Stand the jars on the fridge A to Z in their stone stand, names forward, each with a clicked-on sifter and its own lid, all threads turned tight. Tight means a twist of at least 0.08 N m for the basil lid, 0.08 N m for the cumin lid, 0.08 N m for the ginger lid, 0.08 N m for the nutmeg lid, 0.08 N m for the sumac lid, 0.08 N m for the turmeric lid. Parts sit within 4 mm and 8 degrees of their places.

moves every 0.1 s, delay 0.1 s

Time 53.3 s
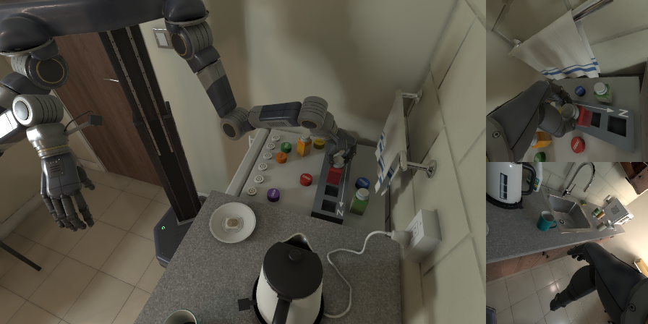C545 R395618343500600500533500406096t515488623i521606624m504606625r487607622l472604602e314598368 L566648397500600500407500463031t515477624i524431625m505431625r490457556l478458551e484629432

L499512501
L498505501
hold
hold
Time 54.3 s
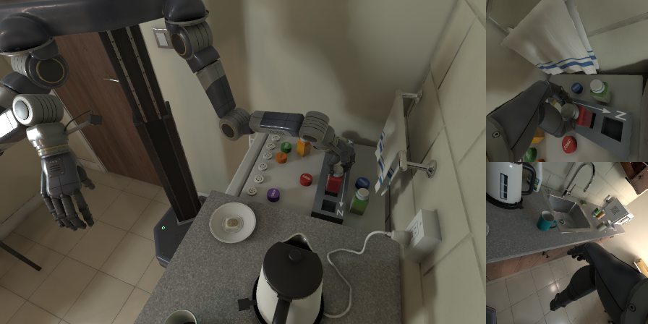C545 R395618344500600500533500406096t515488623i521606624m504606625r487607622l472604602e314598368 L566655396500600499409500459031t515477624i524431625m505431625r490457556l478458551e482629432

hold
hold
hold
L499499499
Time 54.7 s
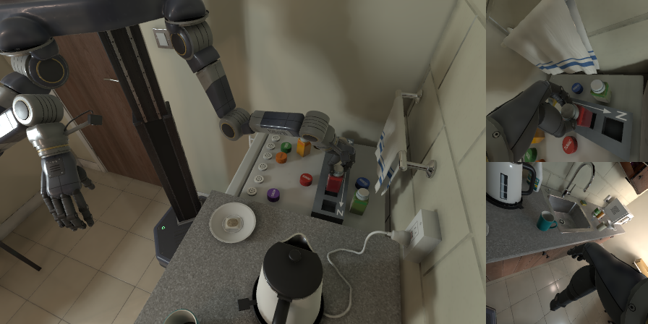C545 R395618344500600500533500406096t515488623i521606624m504606625r487607622l472604602e314598368 L566655396500600499409500459031t515477624i524431625m505431625r490457556l478458551e483629432

L498499498501500500500
L498502498
L499505500
L499507501
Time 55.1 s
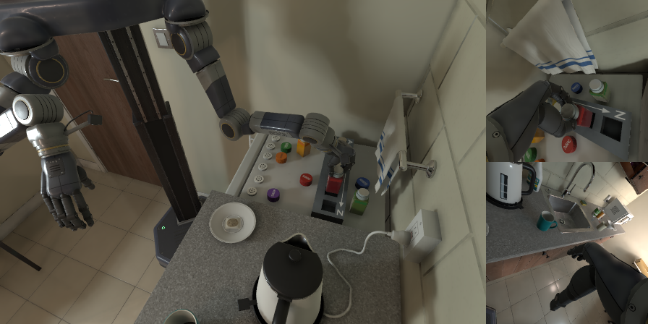C545 R395618344500600500533500406096t515488623i521606624m504606625r487607622l472604602e314598368 L566656395500600500409500459031t515477624i524431625m505431625r490457556l478458551e483629431

L499507501
L499509501
L499511501
L499513501
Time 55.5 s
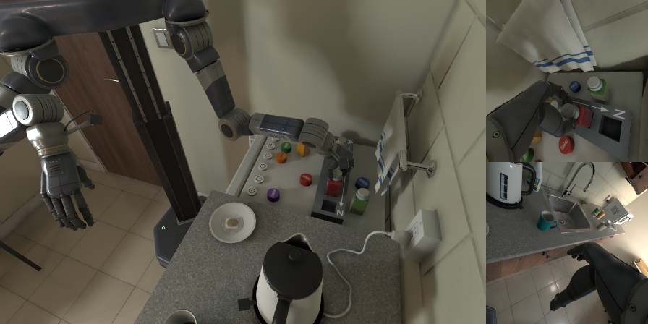C545 R395618344500600500533500406096t515488623i521606624m504606625r487607622l472604602e314598368 L566660396500600500409500459031t515477624i524431625m505431625r490457556l478458551e482629432

L499513501
L499511501t500479495m501511496
L500506501
L499502501
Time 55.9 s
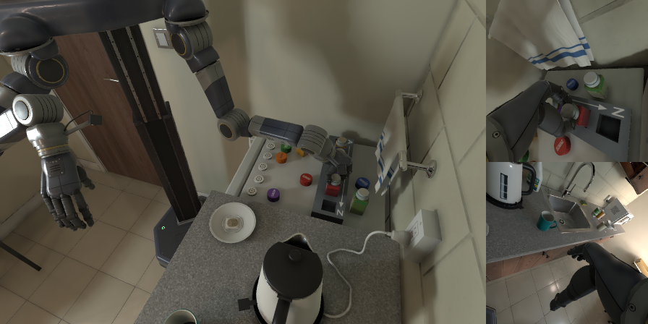C545 R395618344500600500533500406096t515488623i521606624m504606625r487607622l472604602e314598368 L566666396500600500409500459031t514477624i524431625m506431625r490457556l478458551e481630433

L499500501
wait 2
Lt501489498i499504499m500506498
L499499501t501500500i500501500m500501500
Lt500502500i500499500m500499500
L499496501t500501500
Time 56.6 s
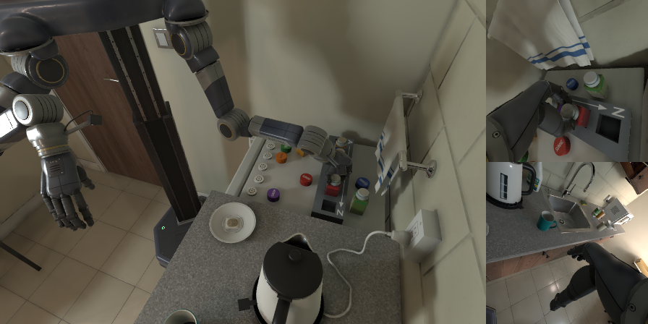C545 R395618344500600500533500406096t515488623i521606624m504606625r487607622l472604602e314598368 L566666396500600500409500459033t513478624i524430625m507430625r490457556l478458551e481630433

L498486501t500501500i500498500m500498500
L498476501500504499500t500502500i500497500m500497500e504499503
L500478500500519500500t501506500i500493500m500493500r500501502l500501501
L506487498500534500500r500502506l501502505
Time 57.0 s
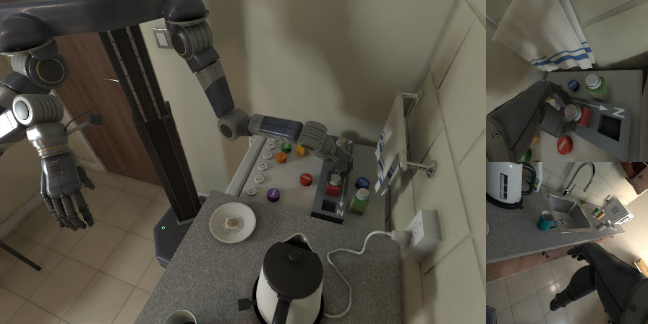C545 R395618344500600500533500406096t515488623i521606624m504606625r487607622l472604602e314598368 L566660395501600500408501461037t514480624i525428625m507427625r490457556l478458551e481630434

L520494489500542500500i499495500r500501504l500502504
L533498480500544500500i499498500m499499500r500503504l501501506
L539502476500543500500r500502504
L537506477499539500500l501501504
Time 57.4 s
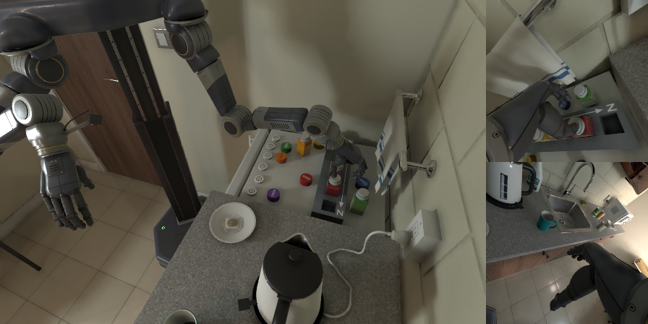C545 R395618344500600500533500406096t515488623i521606624m504606625r487607622l472604602e314598368 L573657391500600501402500518049t514485624i524422625m507422625r490459561l478460556e486629437

L527510484499528499500l500500502
L515512491499517499500r500499502l500500501
L505509496
L501504499499502500500
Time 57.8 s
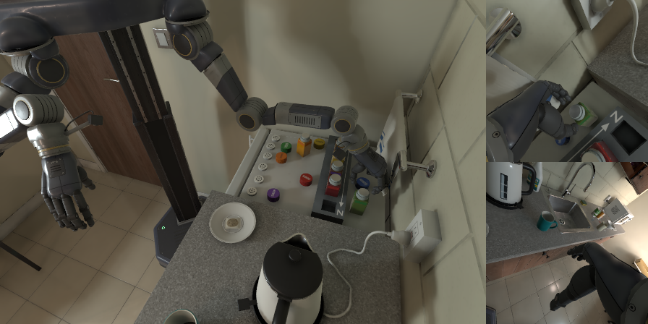C545 R396618344500600500533500406096t515488623i521606624m504606625r487607622l472604602e314598368 L586662383500600501418500558049t514486624i524421625m506422625r490460565l479461560e497622436

hold
hold
L499500501
hold
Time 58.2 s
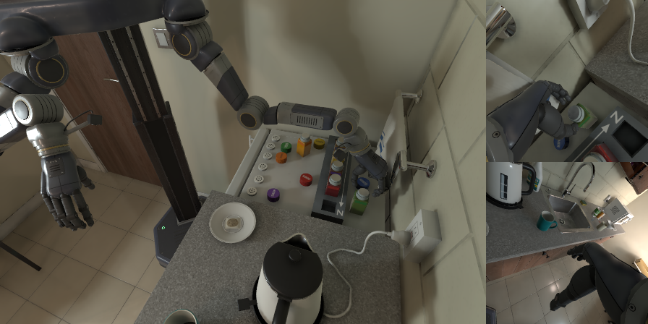C545 R395618344500600500533500406096t515488623i521606624m504606625r487607622l472604602e314598368 L586663382500600500419500559049t514486624i524421625m506422625r490460566l479461560e498621435

hold
hold
L499506500
L499514500t501495500i500504500m500504500
L498515501500501500500i500505500m500505500
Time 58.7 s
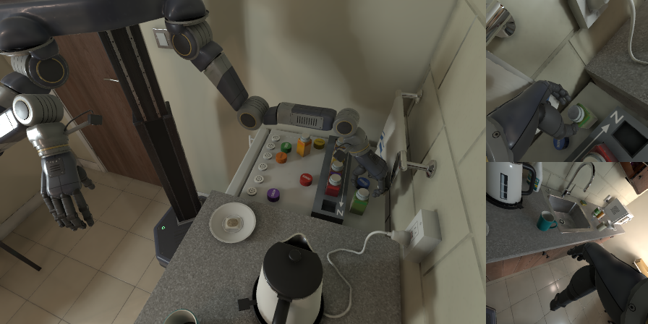C545 R395618344500600500533500406096t515488623i521606624m504606625r487607622l472604602e314598368 L586664382500600500419500559049t514486624i524421625m506422625r490460566l479461560e498621435

L499511501t500495500m500505500
L499506501500500499500t500496500i500504500m500505500
L499502501t500496500i500504500m500505500
Lt500496500i500504500m500505500
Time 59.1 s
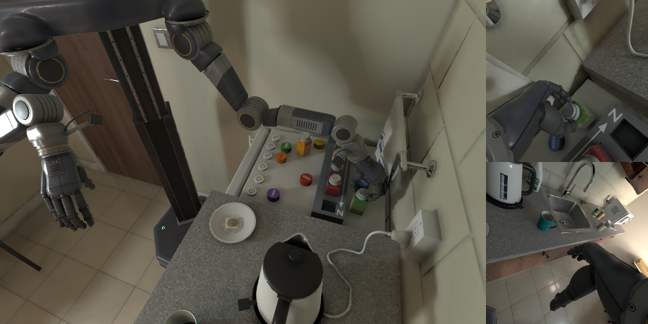C545 R395618344500600500533500406096t515488623i521606624m504606625r487607622l472604602e314598368 L586669382500600500420500560038t515480624i524427625m506428625r490460566l479461560e497622436

L499500501t500501500i500499500m500505500
Lt501492499i500504500m500504499l500500499
Lt501483496i499508498m500507497r500500497l500500497
Lt502476494i499511498m500511496l501500497
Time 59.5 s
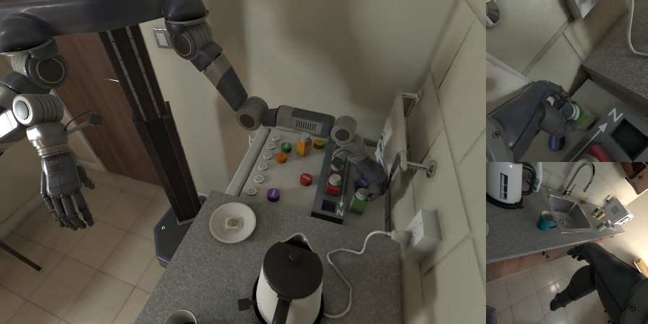C545 R395618344500600500533500406096t515488623i521606624m504606625r487607622l472604602e314598368 L586669382501600500420501560035t515480625i524429625m506431626r490460566l479461559e497622436

Lt502476494i499511497r500500497
L499500500r500500497l501499498
Ll500500498
L498500500r500500497l500500498
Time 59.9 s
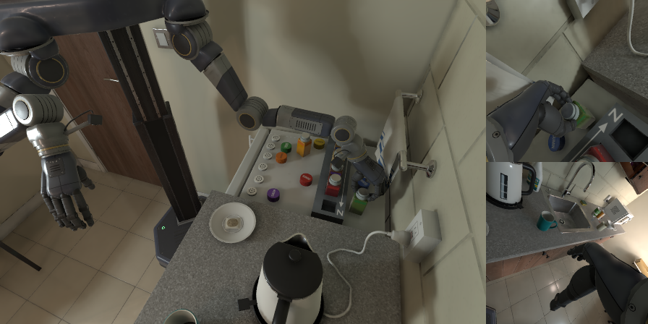C545 R395618344500600500533500406096t515488623i521606624m504606625r487607622l472604602e314598368 L586670382501600500420501560033t514478624i524429625m506430626r490460562l479460556e497622436

Lr500500497l500500498
hold
Lr500499498l500499498
L498493501
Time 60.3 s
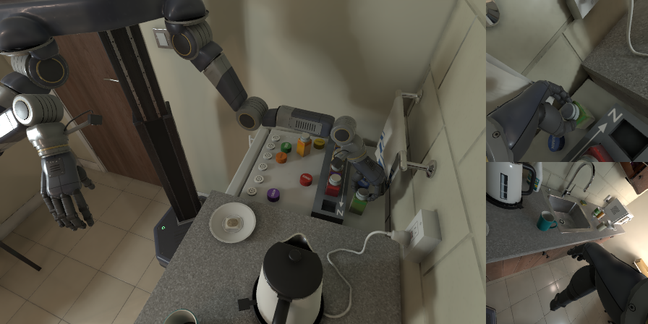C545 R395618344500600500533500406096t515488623i521606624m504606625r487607622l472604602e314598368 L586670382501600500420501560033t514478624i524429625m506430626r490460559l479460553e497622436

L497480502500499501500
L494462504500496500500t503481495i499509498m500511496r499499499l500499499
L488445508500493500500t503478495i499510498m499512496
L481438512500490500500t503477494i498511498l500499499
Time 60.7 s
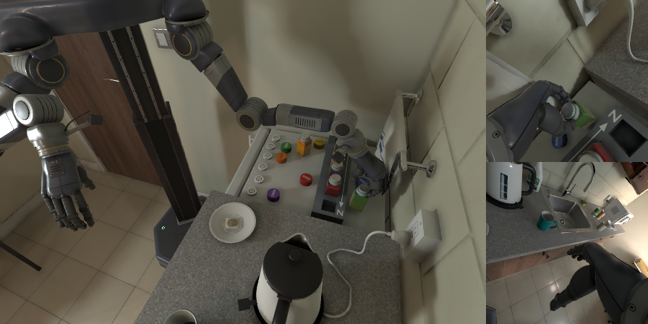C545 R395618344500600500533500406096t515488623i521606624m504606625r487607622l472604602e314598368 L585662383500600500418500558032t514477624i524430625m506430626r490459557l478459552e497622436

L478436515500487500500r500499499
L480441522500482500500m500513495
L486447534500476500500
L494457547500471501500
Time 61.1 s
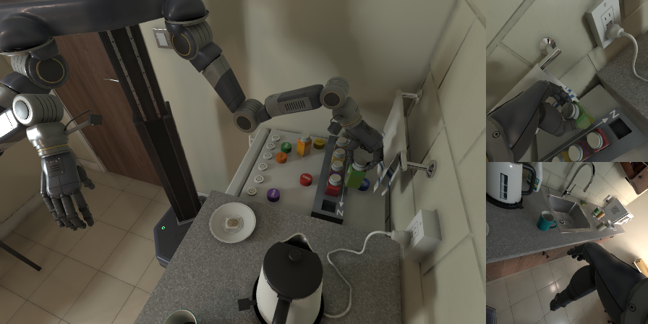C545 R395618344500600500533500406096t515488623i521606624m504606625r487607622l472604602e314598368 L577636389501600500408501540031t514477624i523430626m506431626r490458556l478458551e495623435

L502468557500467501500e509495505
L509480563500466500500
L513489566500465500500
L515495566500465500500
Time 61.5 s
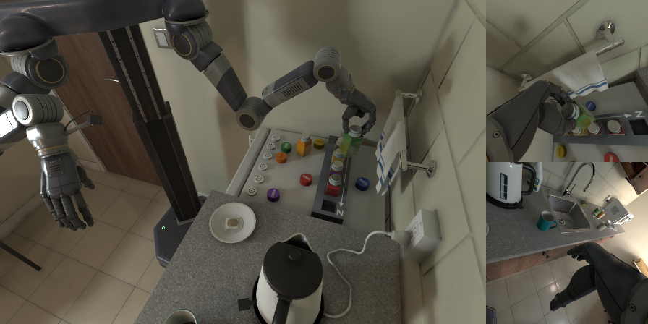C545 R395618344500600500533500406096t515488623i521606624m504606625r487607622l472604602e314598368 L577623412501600500400501495031t515477624i523430626m506431626r490458556l478458551e497622437

L517498565501466500500
L517502564501466500500
L517508563500467500500
L514521557500471500500
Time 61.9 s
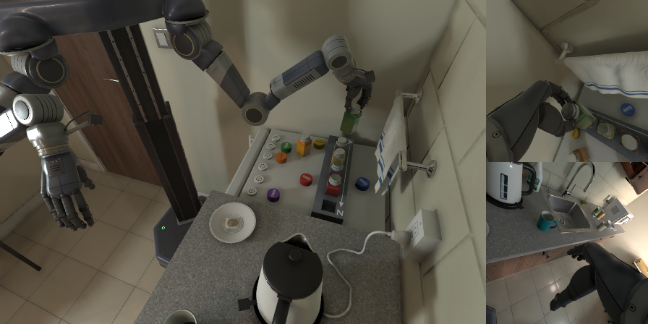C545 R395618344500600500533500406096t515488623i521606624m504606625r487607622l472604602e314598368 L585622440500600500416500446031t515477624i523430626m506431626r490458556l478458551e502619440

L511537546501477500500t502477494m500511497r500499500
L507550530501484500500
L503555515500492499500
L500548505500497499500
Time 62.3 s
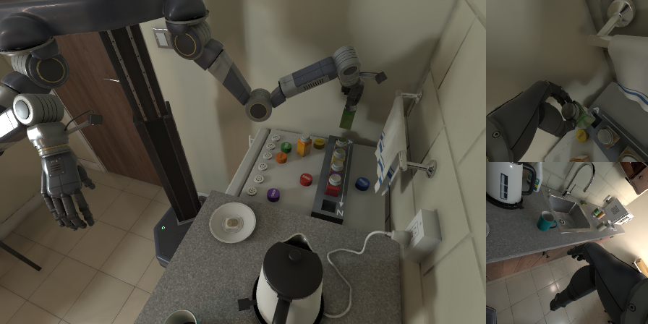C545 R395618344500600500533500406096t515488623i521606624m504606625r487607622l472604602e314598368 L590637459500600500440500420031t515477625i523430626m506431626r490457556l478458551e503619444

L498535501
L498520500
L499509500
L499503501
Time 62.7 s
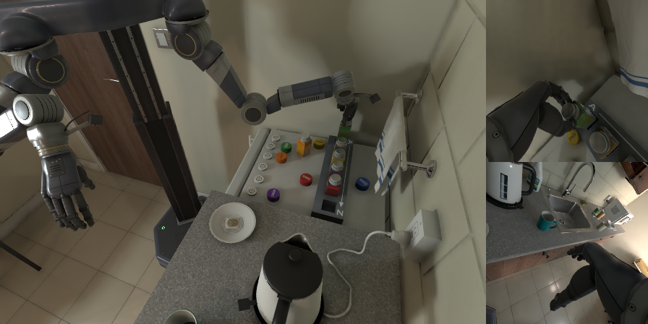C545 R395618344500600500533500406096t515488623i521606624m504606625r487607622l472604602e314598368 L590654460500600500442500419031t515477625i524430626m506431626r490457556l478458551e498623445

hold
hold
hold
hold
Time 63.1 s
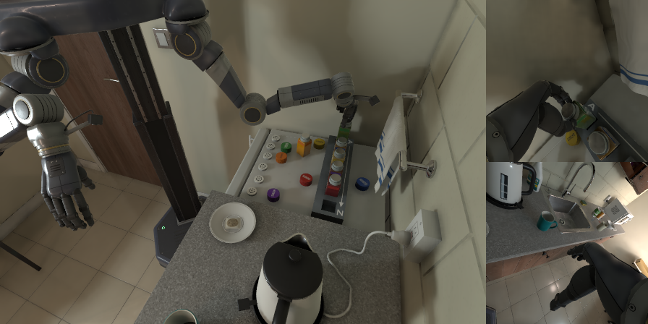C545 R395618344500600500533500406096t515488623i521606624m504606625r487607622l472604602e314598368 L591655461500600500442500419031t515477625i524430626m506431626r490457556l478458551e498623445

hold
L498497500
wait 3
L498498502500498500500
L498499504500496500500
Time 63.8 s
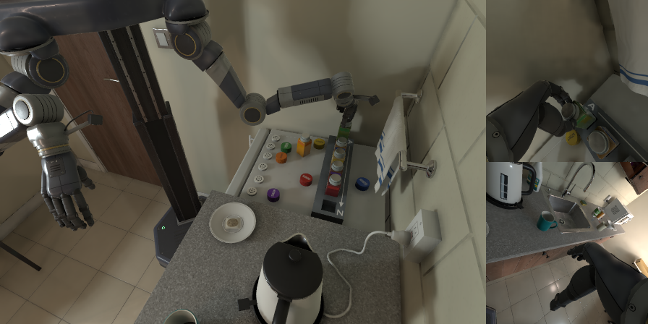C545 R395618344500600500533500406096t515488623i521606624m504606625r487607622l472604602e314598368 L590655460500600500442500419031t515477625i524430626m506431626r490457556l478458551e498623445

L498502503500497500500
L499505502
L499507501
L498507501
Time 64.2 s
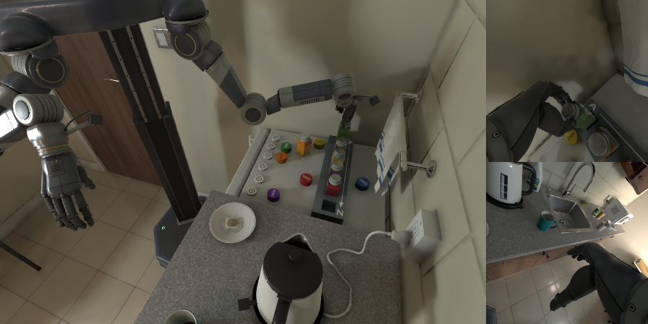C545 R395618344500600500533500406096t515488623i521606624m504606625r487607622l472604602e314598368 L590656461500600500445500417031t515477625i524430626m506431626r490457556l478458551e498623445

L498509501
L499510501
L499512501t501477494i499511497
L499512500
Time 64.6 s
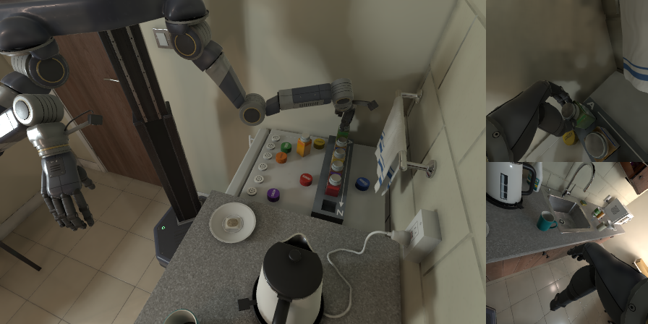C545 R395618344500600500533500406096t515488623i521606624m504606625r487607622l472604602e314598368 L590661461500600500445500417031t515477625i524430626m506431626r490457556l478458551e497624445

L499510500
L499506501
L498503501
L498500501
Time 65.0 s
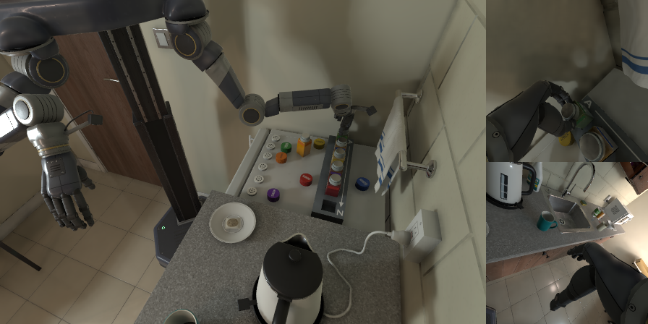C545 R395618344500600500533500406096t515488623i521606624m504606625r487607622l472604602e314598368 L590666461500600500445500417031t514477625i524430626m506431626r490457556l478458551e497624445

hold
hold
Lt502483496i499508498m499508497
L499499501t500494499i500503499m500503499
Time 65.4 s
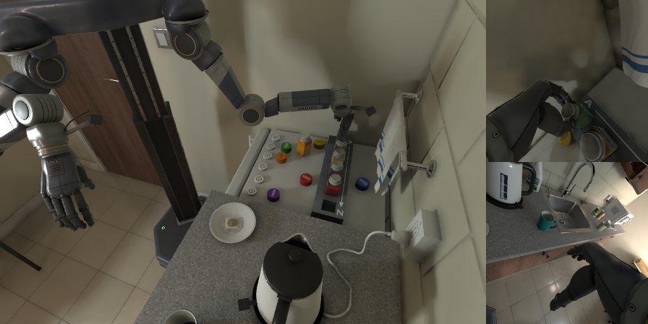C545 R395618344500600500533500406096t515488623i521606624m504606625r487607622l472604602e314598368 L590666461500600500445500417031t514477625i524430626m506431626r490457556l478458551e497624445

L499498501t500501500i500499500m500499500
L499496501
L499489501500504500500t500501500i500498500m500498500
L499483500500511500500t500502500i500497500m500497500
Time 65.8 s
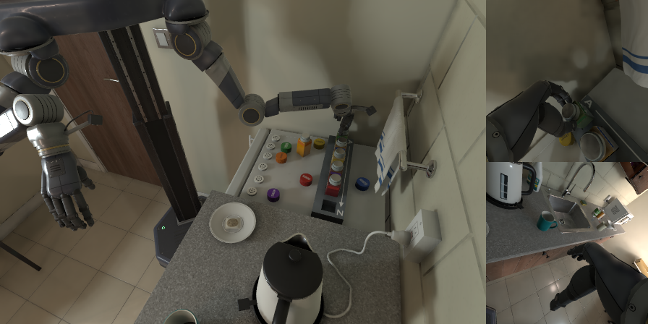C545 R395618344500600500533500406096t515488623i521606624m504606625r487607622l472604602e314598368 L590665461500600500444500417035t514479625i524428626m506429626r490457556l478458551e497624445

L499485500500523500500t500507500i500492500m500491500r500501502l500501501e489509510
L499490500500534500500t501507500i500494500r500500504l501502505e485512515
L499494500500540500500t501504500m500495499r500501504l500501503
L499497500500541500500m500499499r500503504l501502503
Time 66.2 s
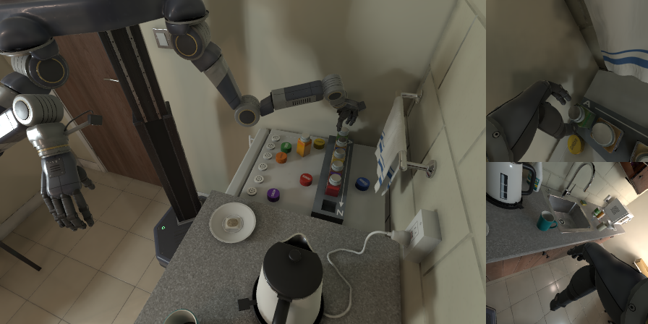C545 R395618344500600500533500406096t515488623i521606624m504606625r487607622l472604602e314598368 L590660461500600500417500444049t514485625i524422626m506421626r490458559l478460554e493628449

L499499500500542500500r500502504l501502503
L500499500500541499500r500501505
L500499500500538499500
L499499500500533500500l500500501
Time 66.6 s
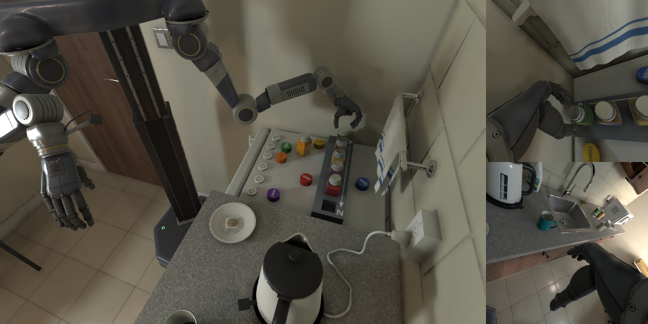C545 R395618344500600500533500406096t515488623i521606624m504606625r487607622l472604602e314598368 L590659461500600501400500502049t515486625i524421626m506421625r490460565l479462557e490630455

L499499500499524500500l500500501
L499499500499516500500
L499499500500508500500l500499501
L499499501500503500500
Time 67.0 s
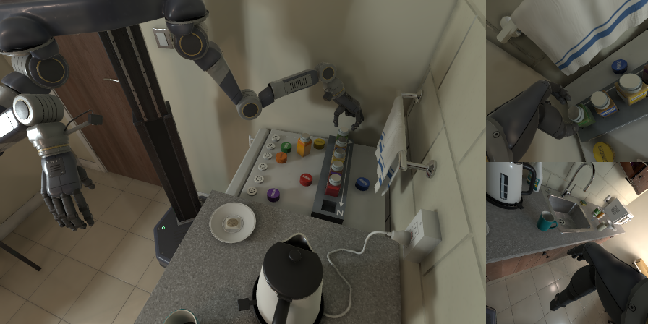C545 R395618344500600500533500406096t515488623i521606624m504606625r487607622l472604602e314598368 L591659460500600500406500534049t515486625i524421626m506421625r490460566l479462558e493628459

L499500501500501500500
L499499501l500500501
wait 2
L499507500
L499514500500501500500t500495500i499505500m500504500
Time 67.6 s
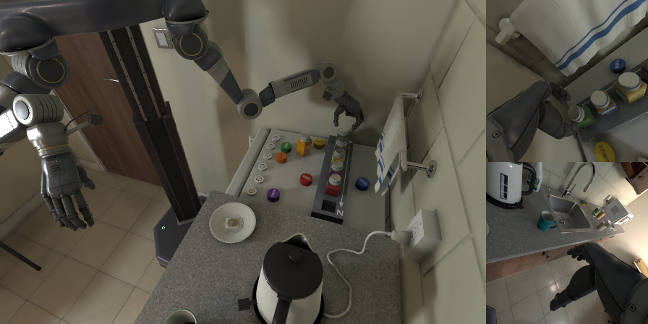C545 R395618344500600500533500406096t515488623i521606624m504606625r487607622l472604602e314598368 L591659461500600500406500535049t515486625i524421626m506421625r490460566l478461560e494627459

L498515500m500505500
L499512501t500494500i500505500m500505500
L499507501t500495500i500505500m500505500
L499502501t500495500i500505500m500505500
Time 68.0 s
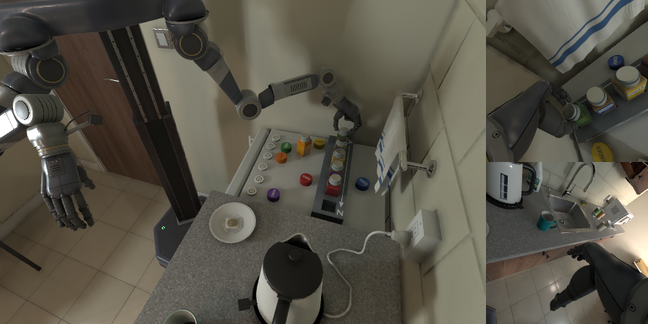C545 R395618344500600500533500406096t515488623i521606624m504606625r487607622l472604602e314598368 L591665460500600500407500536040t515481625i524426626m506426625r490460566l478461560e493628459

Lt500500499i500506500m500505500
Li500501500m500502500
Lt501490498i499504499m500503499r500500499l501500499
Lt502480496i499507498m500506498r500500497l501500497
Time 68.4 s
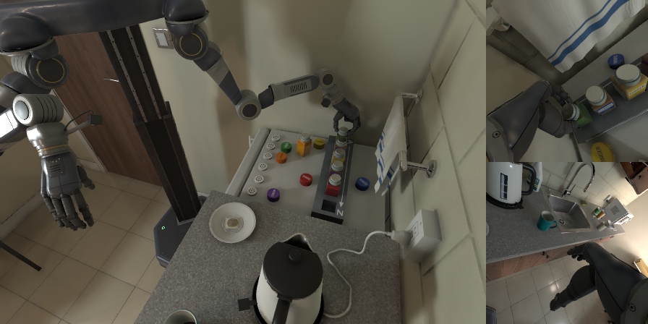C545 R395618344500600500533500406096t515488623i521606624m504606625r487607622l472604602e314598368 L591666460500600500407500536035t515481624i524430626m506430626r490460566l478461560e493628459

Lt502475494i499511497m500510496
Lt502477494r500500497l501500497
L499493501m499511496r500500497l501500497
L499481501r500500497
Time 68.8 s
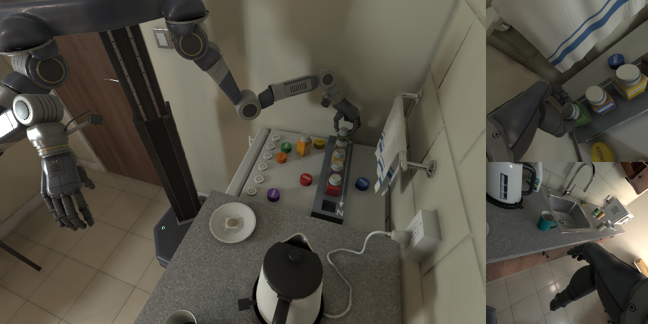C545 R395618344500600500533500406096t515488623i521606624m504606625r487607622l472604602e314598368 L591666460500600500407500536032t515477624i524430626m506429625r490460563l479461557e493628459

L500472501500493500500i498512497r500500497l500500498
L499473500500480500500m500509497r500500497l500500498
L498481500500469500500
L498490500500462500500
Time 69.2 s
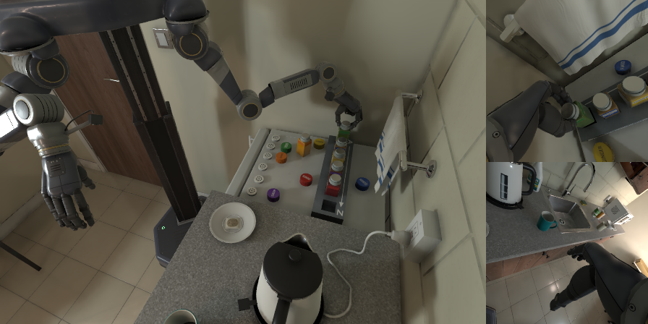C545 R395618344500600500533500406096t515488623i521606624m504606625r487607622l472604602e314598368 L591657461500600500403500523031t515477624i524430626m505431625r491460559l479461554e493628458

L499495500500458500500r499499499l500499499
L499497500500457499500
L500496501500457499500e509494487
L499497501500456500500r500499499l500499499e516489488
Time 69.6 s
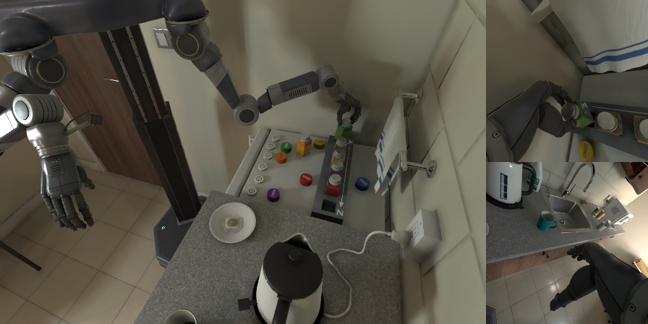C545 R395618344500600500533500406096t515488623i521606624m504606625r487607622l472604602e314598368 L590655460500600500407500464031t515477624i524430626m506431625r490460558l479460552e492629451

L499497501500458500500
L499497501500462500500
L499497501500469500500r500498499l500499499
L499498500500478500500
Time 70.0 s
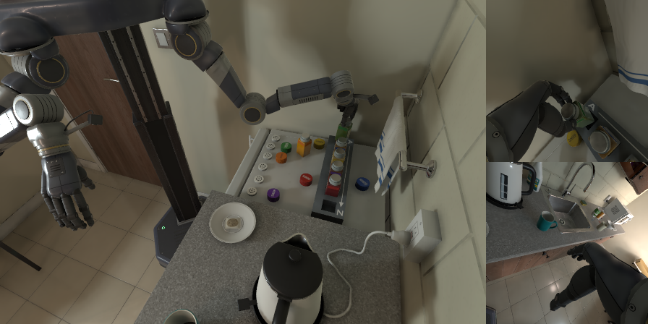C545 R395618344500600500533500406096t515488623i521606624m504606625r487607622l472604602e314598368 L590654461500600500445500417031t515477624i524430626m506431625r490459557l478459551e499623446

L499500500500488500500
L498501501500495500500
L498501501
hold
